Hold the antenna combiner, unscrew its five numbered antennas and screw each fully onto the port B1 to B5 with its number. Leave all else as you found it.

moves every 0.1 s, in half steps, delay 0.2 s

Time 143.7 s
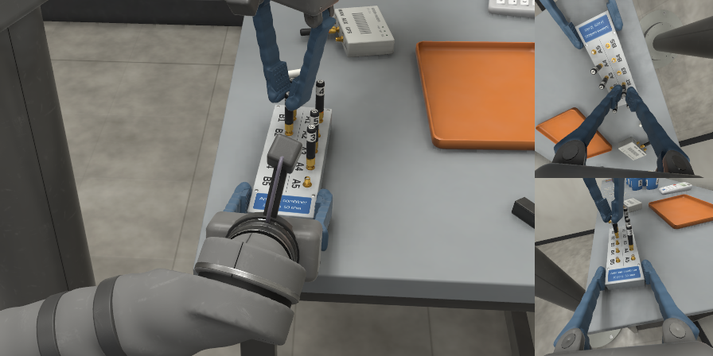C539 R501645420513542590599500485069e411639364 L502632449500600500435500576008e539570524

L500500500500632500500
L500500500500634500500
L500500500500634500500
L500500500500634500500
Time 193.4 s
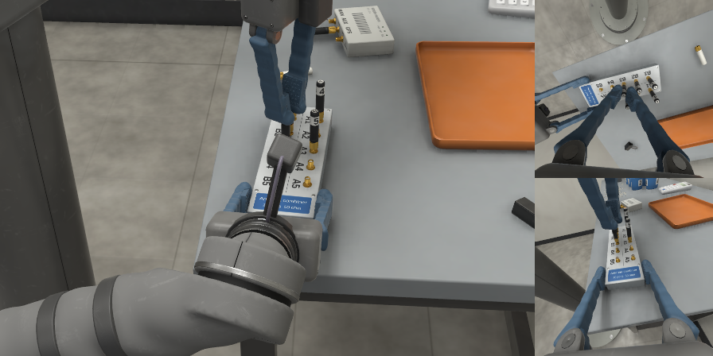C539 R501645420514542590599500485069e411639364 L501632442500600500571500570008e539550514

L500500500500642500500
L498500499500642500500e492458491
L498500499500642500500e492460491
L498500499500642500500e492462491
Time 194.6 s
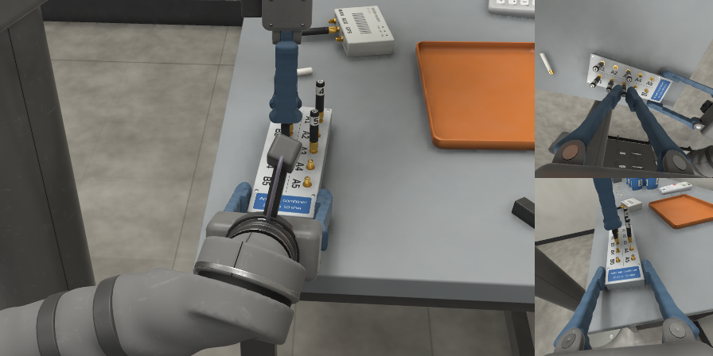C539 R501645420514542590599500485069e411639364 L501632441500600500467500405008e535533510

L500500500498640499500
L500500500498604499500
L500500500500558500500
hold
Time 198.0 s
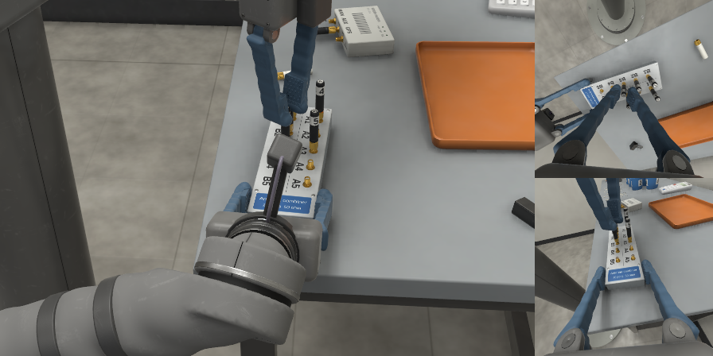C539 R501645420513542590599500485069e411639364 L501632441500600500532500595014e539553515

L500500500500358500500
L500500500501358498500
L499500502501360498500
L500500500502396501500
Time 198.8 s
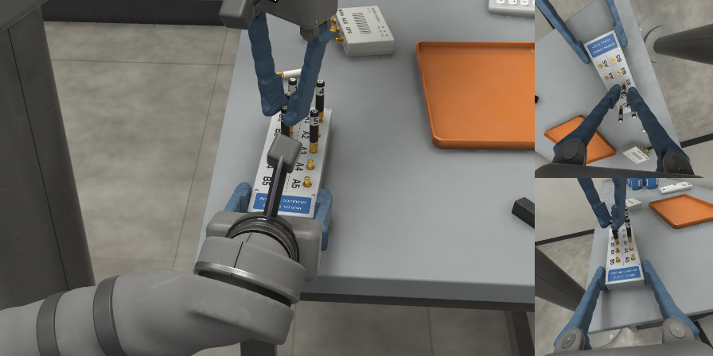C539 R501645420513542590599500485069e411639364 L501632441500600500422500563014e540565516

L500500500500500500487
hold
hold
hold
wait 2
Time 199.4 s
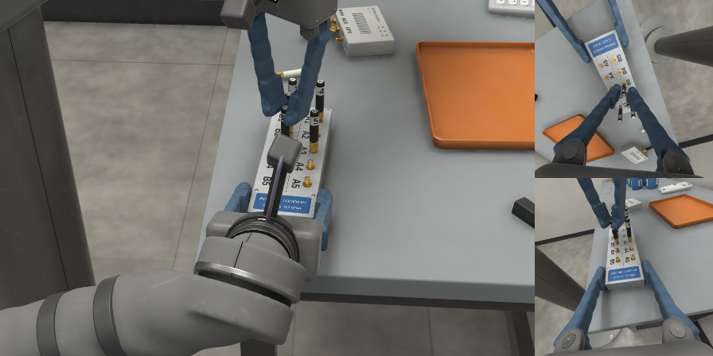C539 R501645420513542590599500485069e411639364 L501632441500600500422500563009e540565516

L500500500500504500500
L500500500500540500500
L500500500500586500500
L500500500500622500500
L500500500500636500500
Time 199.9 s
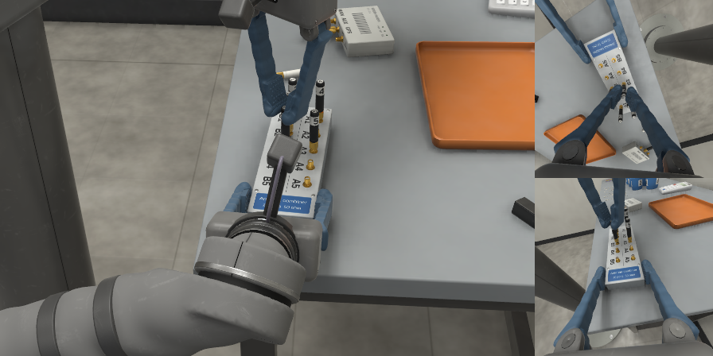C539 R501645420513542590599500485069e411639364 L501632441500600500437500578008e540563516

L500500500500640500500
L500500500500642500500
L500500500500642500500
L500500500498642499500
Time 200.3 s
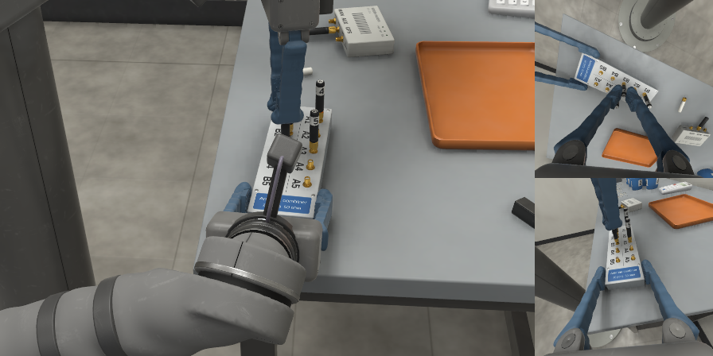C539 R501645420513542590599500485069e411639364 L501632441499600500515500599008e540555515

L500500500498642499500
L500500500498642499500
L500500500500642500500e493454490
L500500500500642500500
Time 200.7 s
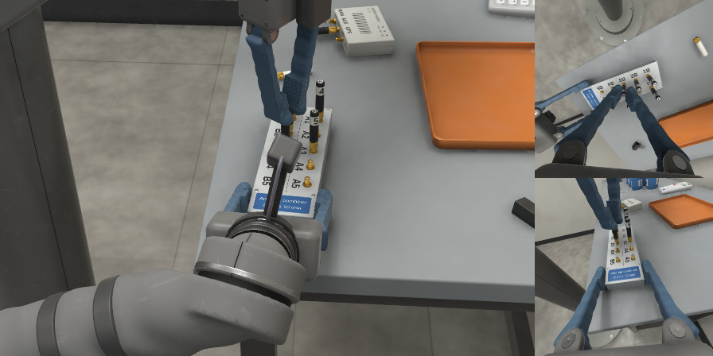C539 R501645420513542590599500485069e411639364 L501632442500600500584500554008e539549514

L500500500500642500500
L500500500498642499500
L500500500498642499500
L498500499500642500500
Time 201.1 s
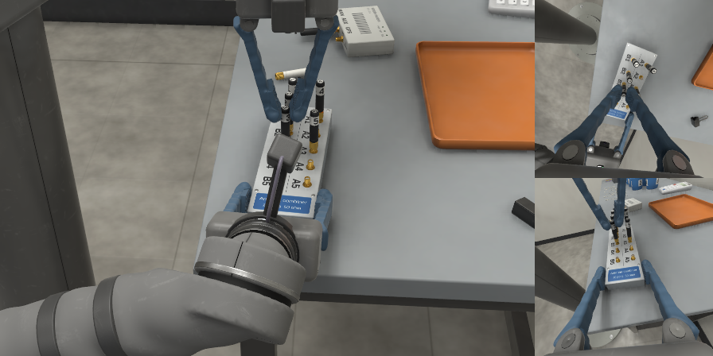C539 R501645420513542590599500485069e411639364 L501632442500600500598500482008e538542512

L500500500500644500500
L500500500500644500500
L500500500500642500500
L500500500500642500500
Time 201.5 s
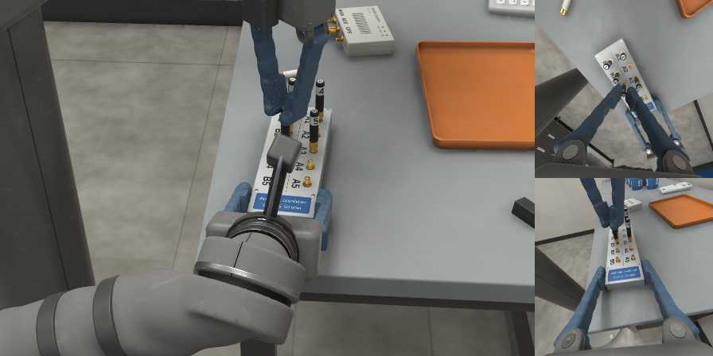C539 R501645420513542590599500485069e411639364 L501632442500600500550500413008e536536511

L498500499500642500500
L500500500500642500500
L500500500500642500500
L500500500500640500500
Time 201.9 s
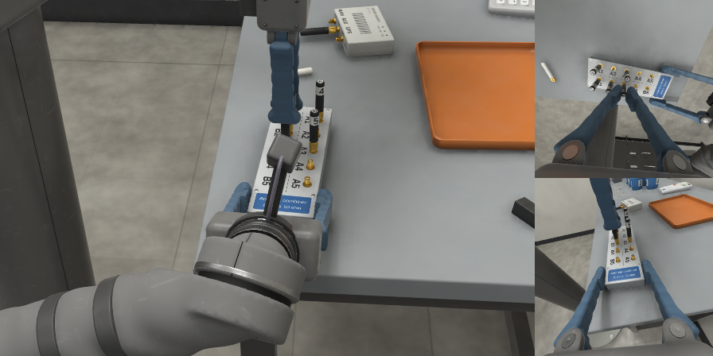C539 R501645420513542590599500485069e411639364 L501632442500600500457500410008e535532509

L500500500500604500500
L500500500500558500500
hold
hold
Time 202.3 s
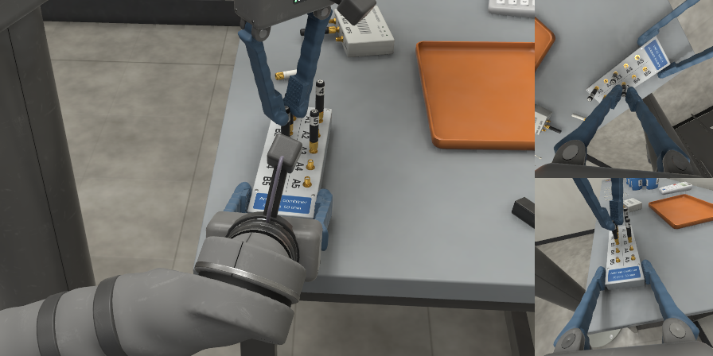C539 R501645420513542590599500485069e411639364 L501632441500600500412500453008e534529508

hold
L500500500500500500510
L500500500500500500505
hold
hold
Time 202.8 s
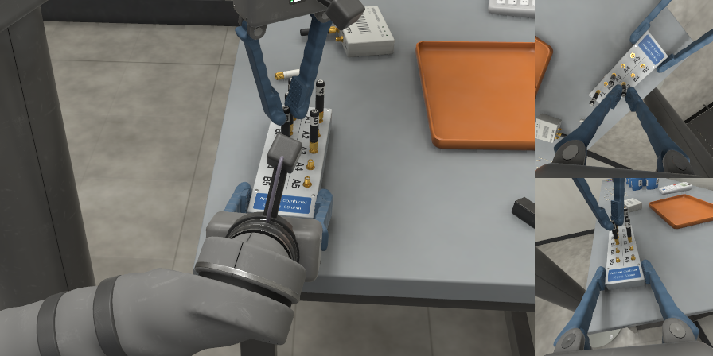C539 R501645420513542590599500485069e411639364 L501632441500600500410500457008e534529508

hold
hold
L500500500500496500500
L500500500500460500500
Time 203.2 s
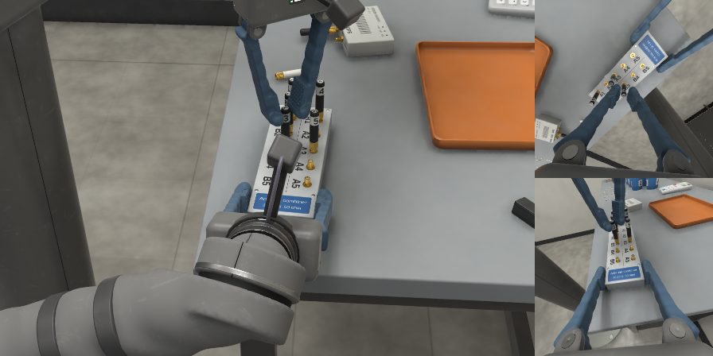C539 R501645420513542590599500485069e411639364 L501632441500600500410500457014e534529508

L500500500500414500500
L500500500500378500500
L500502500500364500500e507518508
L500500500500360500500
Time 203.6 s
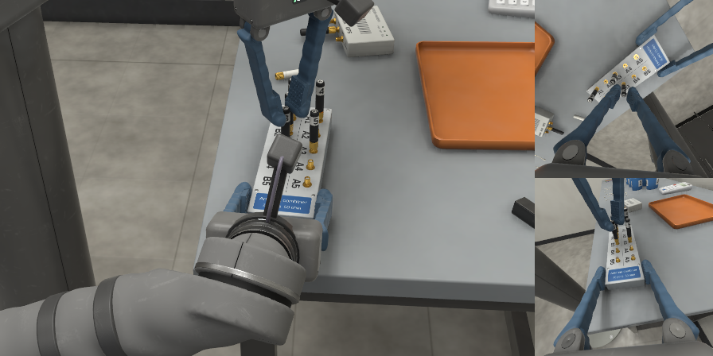C539 R501645420513542590599500485069e411639364 L501632442500600500427500432014e534531509

L500500500500358500500
L500500500500358500500
L500500500501358498500
L499500502500358500500
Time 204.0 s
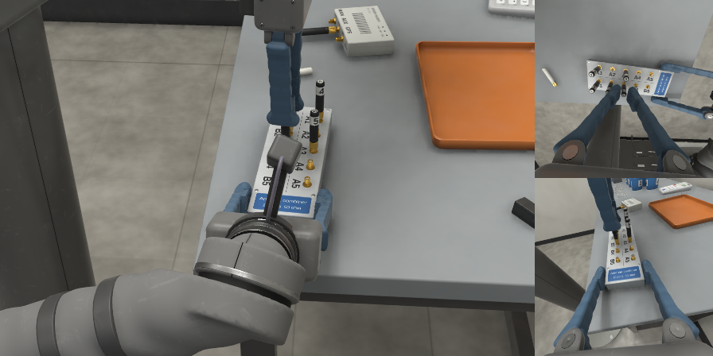C539 R501645420513542590599500485069e411639364 L501632441500600500502500400014e536535510

L500500500500356500500
L500500500500356500500
L500500500501358498500
L500500500501358498500
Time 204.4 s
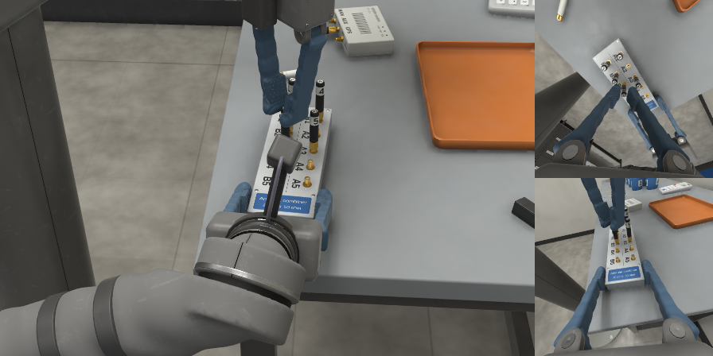C539 R501645420513542590599500485069e411639364 L501632441500600500584500446014e537540512

L500500500500358500500
L500502500500358500500
L500502500500358500500
L500500500501358498500
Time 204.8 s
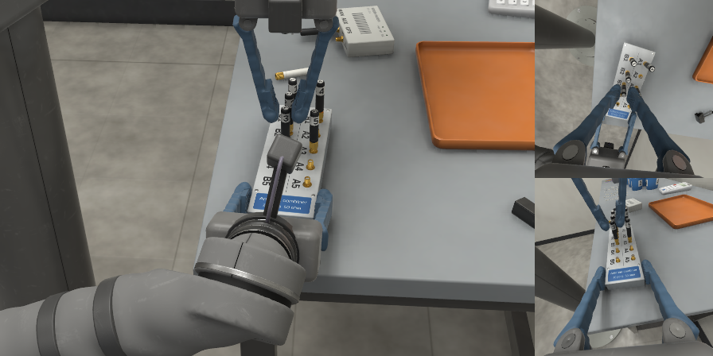C539 R501645420513542590599500485069e411639364 L501632441500600500598500517014e539546513

L500500500501358498500
L500500500501358498500e504532505
L500500500500358500500
L500500500500358500500
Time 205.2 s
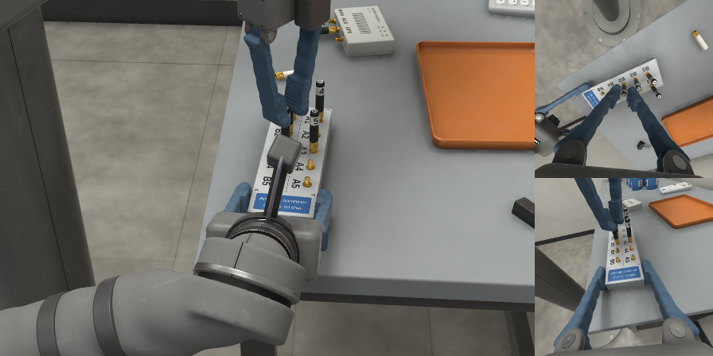C539 R501645420513542590599500485069e411639364 L501632441500600500551500586014e539553514

L500500500500358500500
L500500500501358498500
L500500500501360498500
L499502502500396500500
